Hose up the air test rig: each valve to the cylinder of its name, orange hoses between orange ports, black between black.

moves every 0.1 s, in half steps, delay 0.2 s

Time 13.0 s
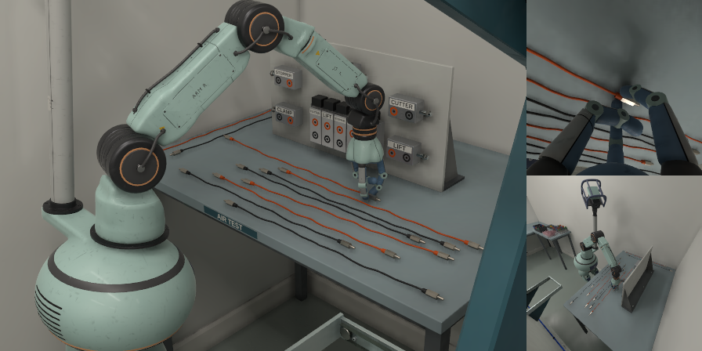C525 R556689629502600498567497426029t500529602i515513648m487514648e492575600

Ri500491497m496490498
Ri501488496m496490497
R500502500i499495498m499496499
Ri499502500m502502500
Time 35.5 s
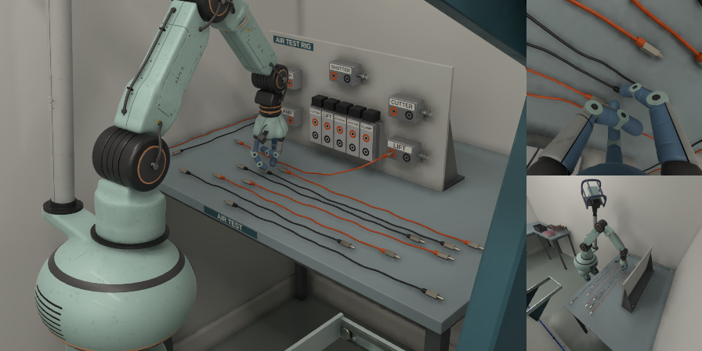C525 R496687666497600502429496570027t500529602i515509647m485509646e466563613

R500508500
R500504500i500499500
hold
hold
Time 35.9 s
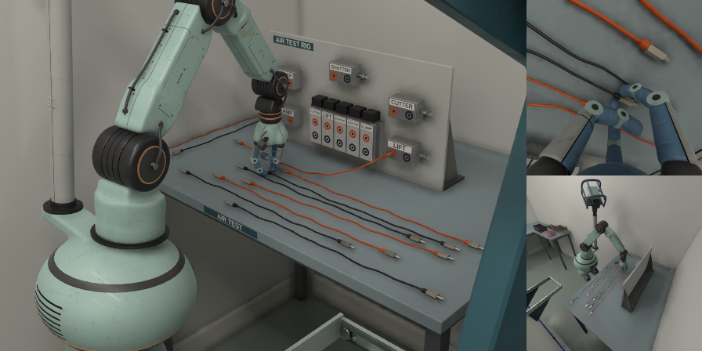C525 R496690666497600502429496570026t500529602i515509646m485508646e466564614

R500502500i500499500
R500500500i500498500m501501501
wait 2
Ri500501500m499500500
hold
Ri493498500
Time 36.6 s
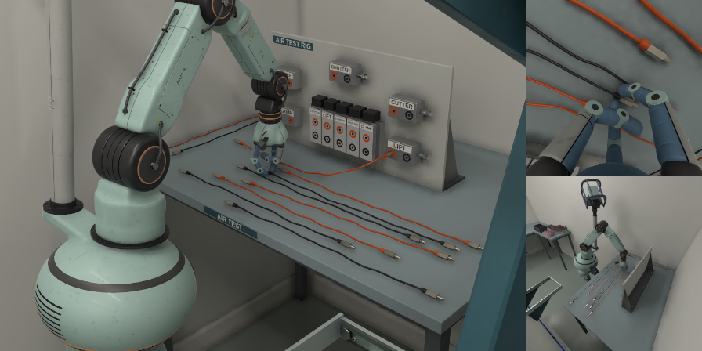C525 R496689666497600502429496570026t500529602i515508646m485509647e466563614

Ri488494494m506496500
Ri488493493m512493493
Ri488493493
Ri488494492
Ri487497492m508498496
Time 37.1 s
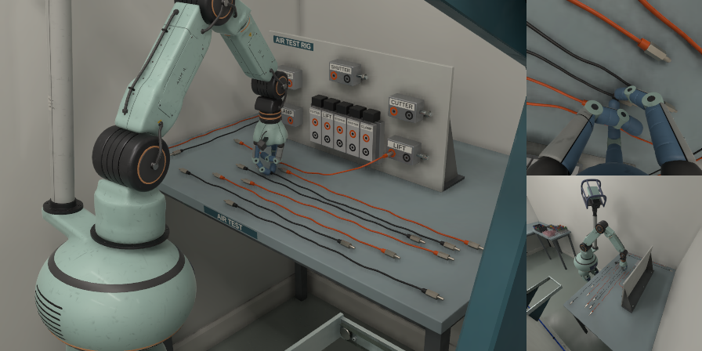C525 R496689666497600502429496570017t500529602i508502643m488505646e466563614

Ri488499493m507499497
Rt500499497
Rt500499498
Rt500499498
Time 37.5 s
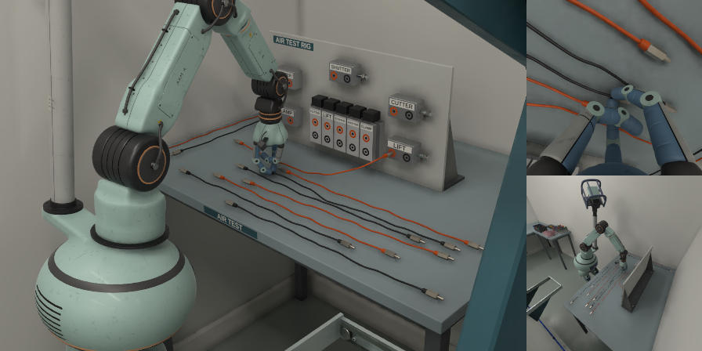C525 R496690666497600502429496570016t500529602i507500642m488503644e466563614

hold
hold
R499500501493500493500
R499502501487500485500
R497504503485500483500
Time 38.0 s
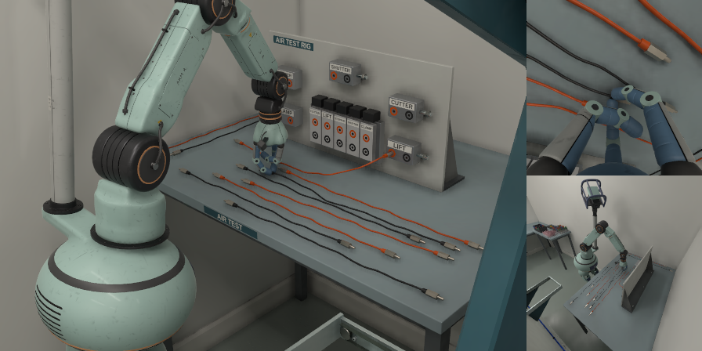C525 R496690665498600502429497570015t500528600i507500642m488503644e465564615

R497502503484500485500
R500500503490500490500
R499498501
R500488500
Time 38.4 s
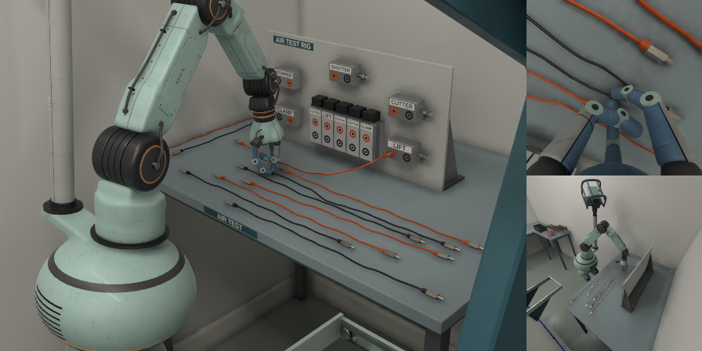C525 R496690666509599491429513570015t500527600i507500642m488503644e463565618

R500478500
R500470500
R500466500
R500464500
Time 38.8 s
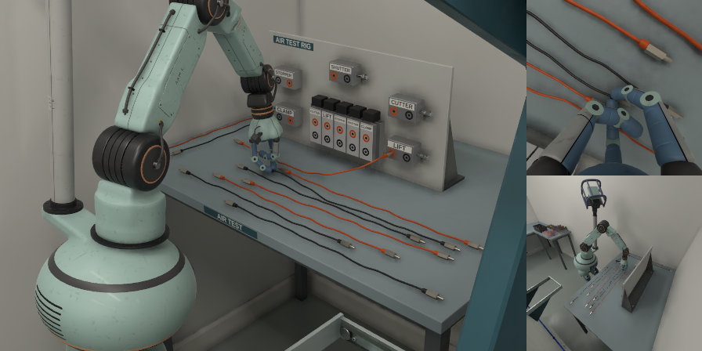C525 R496686666510599490430514570015t500528600i507500642m488503644e462563616

R500462500
R500476500
hold
hold
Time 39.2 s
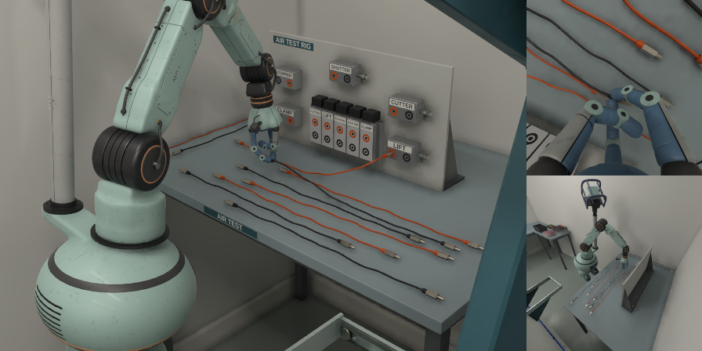C525 R496679666510599490430514570015t500528600i507500642m488503644e460560613

hold
R504478496501514501500
R511456491503528503500
R517452485503536503500
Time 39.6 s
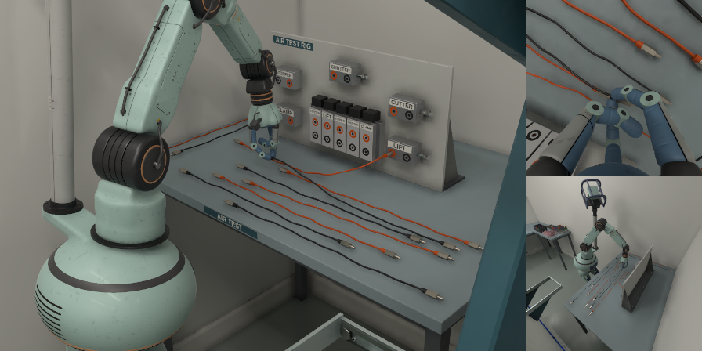C525 R496678666510599490430514571015t500527600i507500642m488503644e460559612

R522460483503536503500
R528466482503536503500
R529474481504538501500
R529478481504538501500
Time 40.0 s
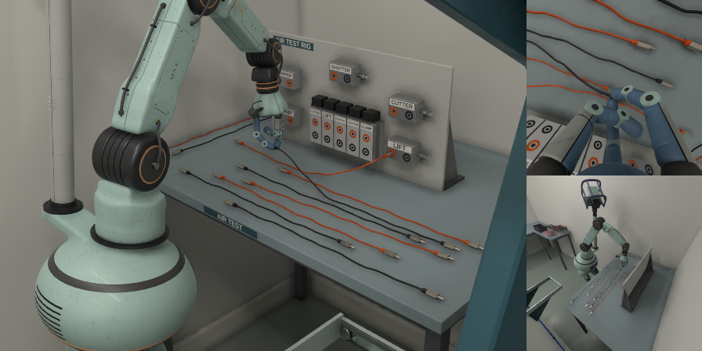C525 R500668663505599491451510587015t500528600i507500642m488503644e460556607

R529482481504536501500
R531484482503536500500
R534488482503538500500
R532492484504536501500
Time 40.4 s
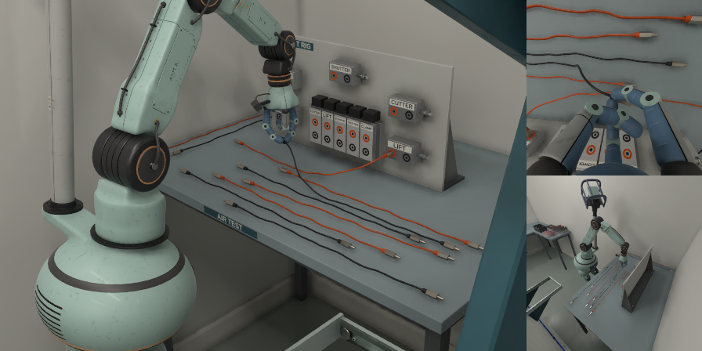C525 R507664659502600493478507597015t500527600i507500642m488503644e462555604

R532492484504536501500
R531494485504536498500
R531496485504536498500
R532498487504536498500
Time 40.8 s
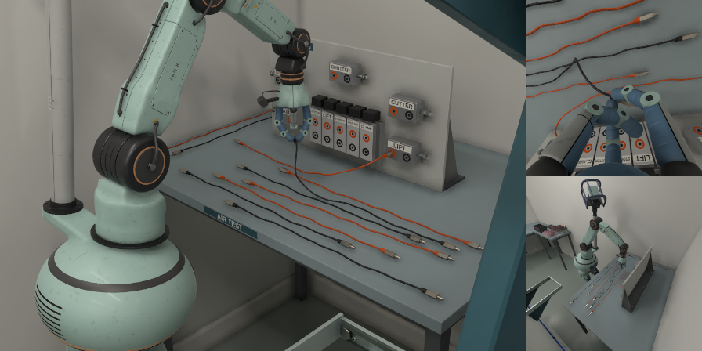C525 R514661655500600496506504600015t500528600i507500642m488503644e464555602

R534502488504536498500
R534504491504536498500
R535506492504536498500
R535508492504538498500
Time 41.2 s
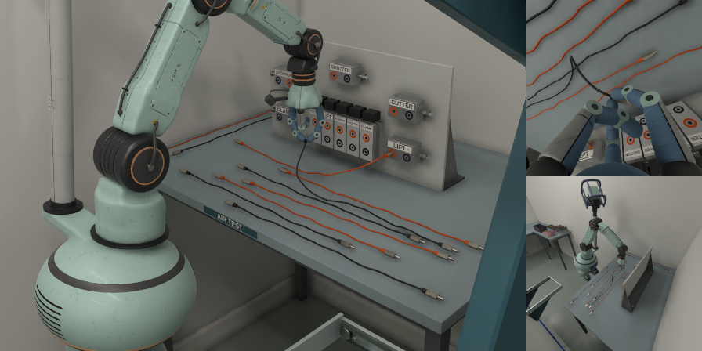C525 R521661652500600499533501594015t500528600i507500642m488503644e467556601

R535512495504536496500
R538514498504536496500
R538516501503536497500
R540522502503536497500
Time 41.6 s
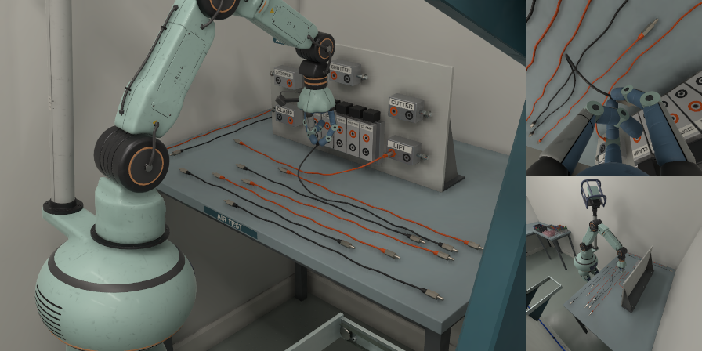C525 R529664651502600502558497581015t500527600i507500642m488503644e471558601

R541526506504536496500
R544534512504530496500
R544538517503522497500
R539536520501512499500
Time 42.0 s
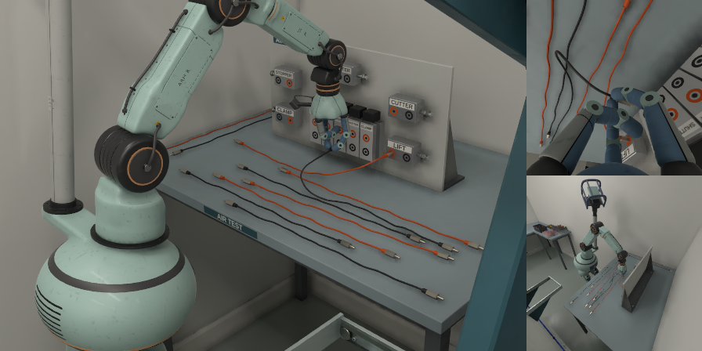C525 R538669653505600504578494562015t500528600i507500642m488503644e477564604

R530532518
R522526515
R513520512
R507510507
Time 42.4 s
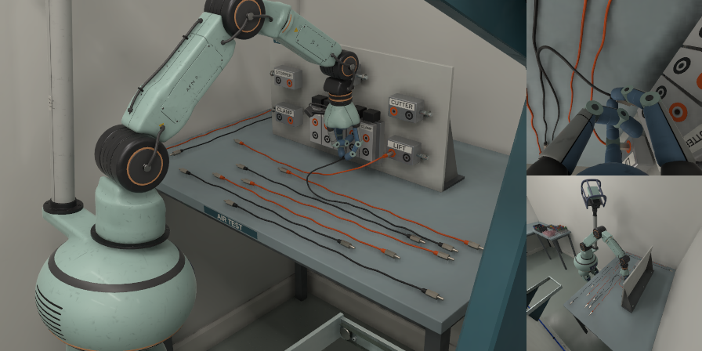C525 R546676657506600504583493556015t500527600i507500642m488503644e483572608

R501502501
hold
hold
R507496498503502497500t500500501
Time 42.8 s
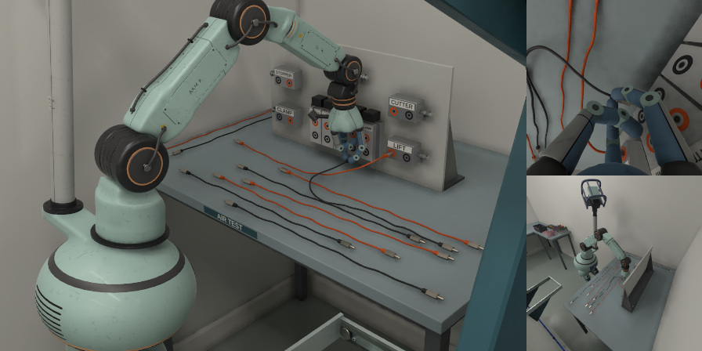C525 R547678658506600504583493556015t500528600i507500642m488503644e484573609

R513494498503502494500
R514494497504502493500t500501502
R514494497504502493500t500501502
R513498498
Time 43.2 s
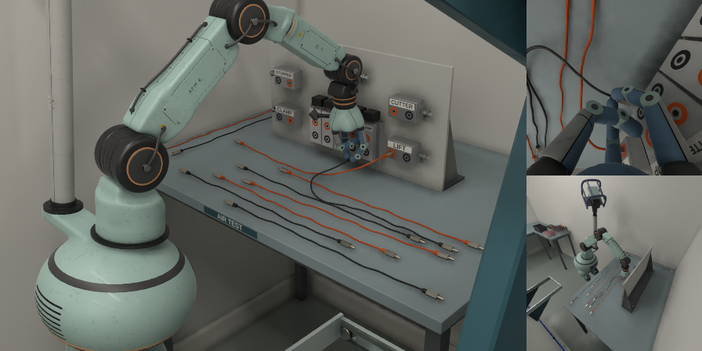C525 R549677658509599506583490555015t500528601i507500642m488503644e484572608

R510502501501500499500t500500499
R507506501
R507506501
R507504501
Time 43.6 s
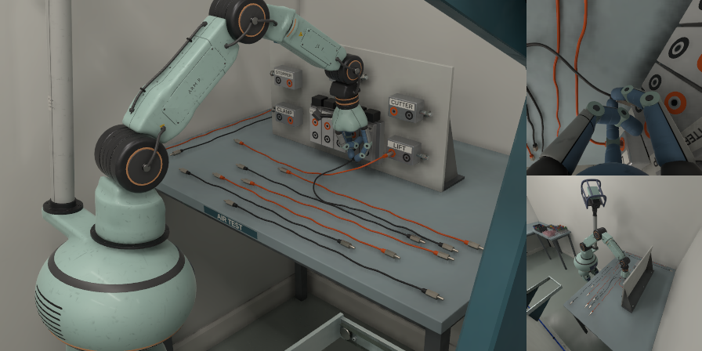C525 R552677658511599507583486554016t500528602i507500642m488503644e485572608

R508504500
R509502503
R509502505
R507498507501500499500
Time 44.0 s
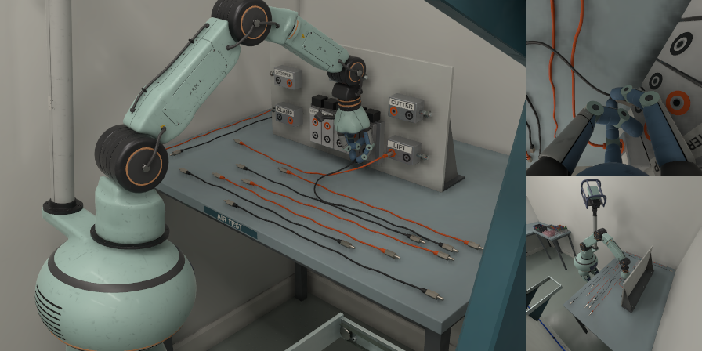C525 R553678657511599507583487554016t500528601i506499642m488503644e486574608

R504496507503500497500
R504494507503500494500
R504492507505500491500
R503490506507500490500
